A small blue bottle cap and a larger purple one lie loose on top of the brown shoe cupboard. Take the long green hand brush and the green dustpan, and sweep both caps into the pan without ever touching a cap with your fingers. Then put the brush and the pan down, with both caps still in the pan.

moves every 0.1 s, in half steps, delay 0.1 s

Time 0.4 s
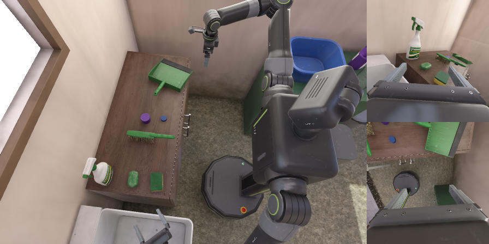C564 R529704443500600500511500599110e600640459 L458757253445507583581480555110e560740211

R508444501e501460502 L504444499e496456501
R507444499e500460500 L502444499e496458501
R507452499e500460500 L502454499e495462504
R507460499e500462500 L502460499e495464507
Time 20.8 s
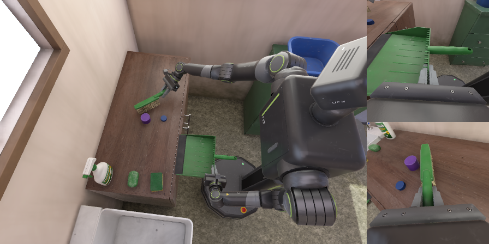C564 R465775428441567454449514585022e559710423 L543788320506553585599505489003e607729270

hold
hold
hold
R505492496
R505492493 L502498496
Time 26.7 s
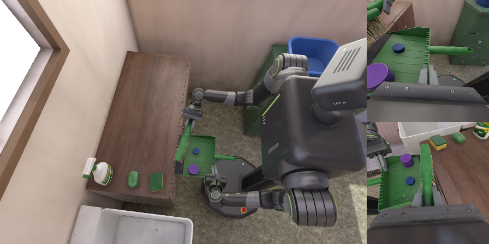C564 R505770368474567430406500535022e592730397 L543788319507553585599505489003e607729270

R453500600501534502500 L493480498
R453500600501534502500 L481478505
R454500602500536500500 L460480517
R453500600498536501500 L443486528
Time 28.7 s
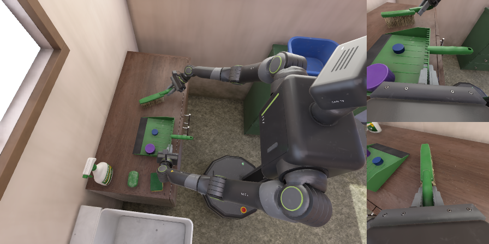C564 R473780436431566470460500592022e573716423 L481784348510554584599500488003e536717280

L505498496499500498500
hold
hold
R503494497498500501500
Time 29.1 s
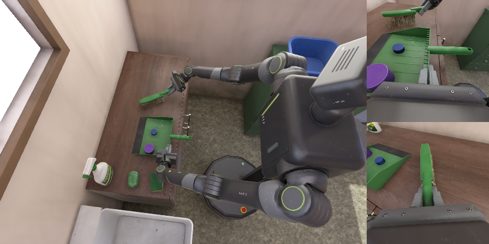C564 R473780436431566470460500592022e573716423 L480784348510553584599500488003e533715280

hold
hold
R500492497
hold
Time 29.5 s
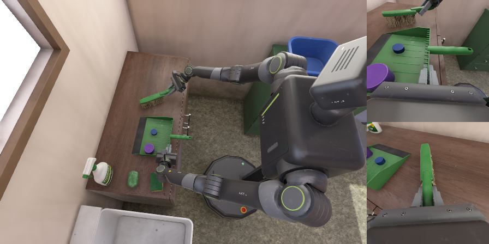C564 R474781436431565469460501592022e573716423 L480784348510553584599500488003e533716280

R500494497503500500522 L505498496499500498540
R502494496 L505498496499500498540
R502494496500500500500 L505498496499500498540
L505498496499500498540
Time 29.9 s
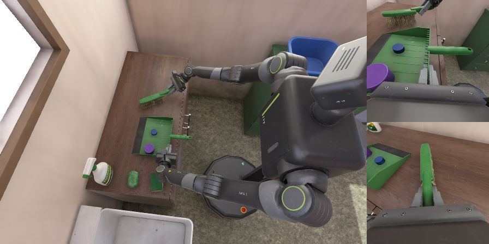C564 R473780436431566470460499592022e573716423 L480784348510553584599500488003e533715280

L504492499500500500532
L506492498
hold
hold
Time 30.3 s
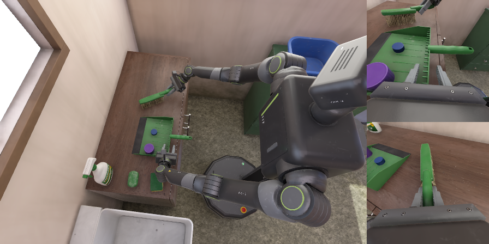C564 R473781436431566469460500591022e573716423 L480785348511553584599499488044e533715280

hold
hold
R503494497502500499503 L505490496
R504484499502502496500 L504482489500500500503
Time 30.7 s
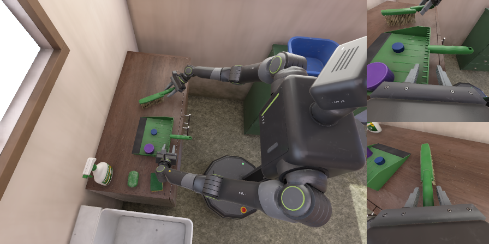C564 R473780436431566470460500591044e573716423 L480785348510553584599499488044e533715280

R508470501502502496511 L504470479500500500513
R514448501 L501454466
R518430503500500500511 L499440454500500500521
R522422505 L499430444
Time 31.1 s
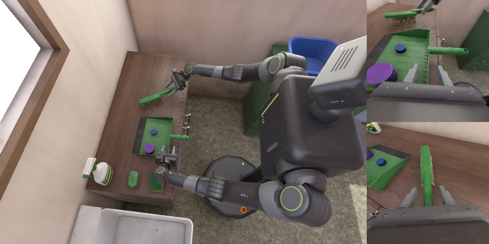C564 R474775436432568471460500592058e578715426 L479779344510554584599499488056e538719277

R523424507 L497426443500500500505
R519444505 L496432447
R514466501 L497446458
R506482501 L497468474
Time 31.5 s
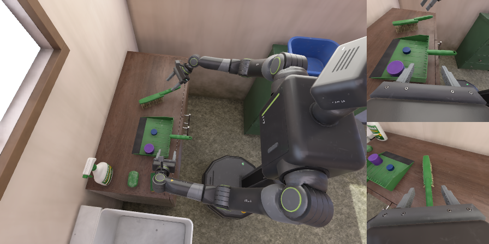C564 R479760438432568471461500592069e586712433 L479765333510554583599499489070e544723270

L498484488
hold
R503496497
hold
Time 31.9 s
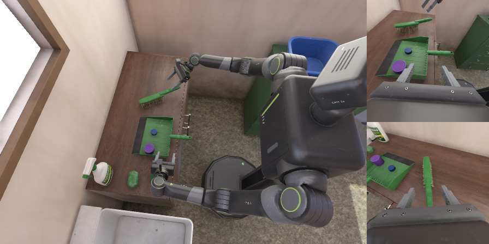C564 R479758439432568471460500592069e587711434 L478761329510554583599499488070e544724267

hold
L503496497
hold
R502496499
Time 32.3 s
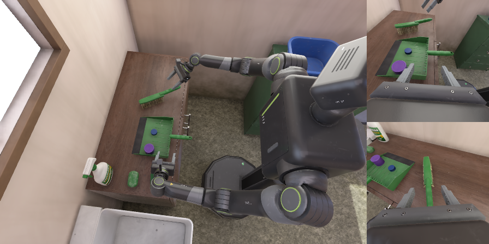C564 R480758439432567471460500592069e587711434 L478761329510554584599499488070e544724267

hold
R502496499
hold
hold
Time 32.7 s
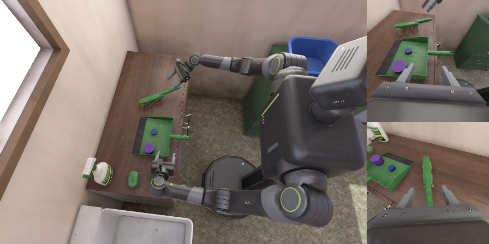C564 R480759439432567471460500592069e587711434 L478761329510554584599499488070e544724267

hold
hold
hold
hold
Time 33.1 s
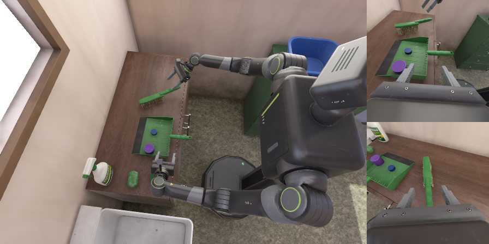C564 R480759439432567471460500592069e587711434 L478761329510554584599499488070e544724267

done
